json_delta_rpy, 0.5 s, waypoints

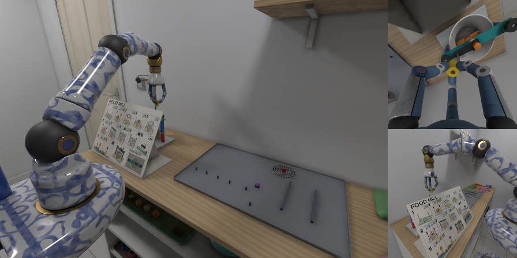R 614 191 256, 0 3 -100, 86 51 1, 17, tips 0 -16 146, 14 8 146, -15 8 146. Base. Camera -94 -542 504, 76 53 -38, 57 -82 0

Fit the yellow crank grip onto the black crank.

{"arm": {"position": {"x": 4.7, "y": 14.6, "z": 2.7}, "rotation": {"roll": 0.3, "pitch": -0.2, "yaw": 0.0}, "grip": 0.02, "thumb": {"thumb_x": 0.0, "thumb_y": 15.2, "thumb_z": -7.8}, "index": {"index_x": -20.9, "index_y": -12.1, "index_z": -13.9}, "middle": {"middle_x": 19.3, "middle_y": -9.7, "middle_z": -11.0}}, "base": {"forward": -0.1, "left": 0.8, "turn_left": 0.0}}
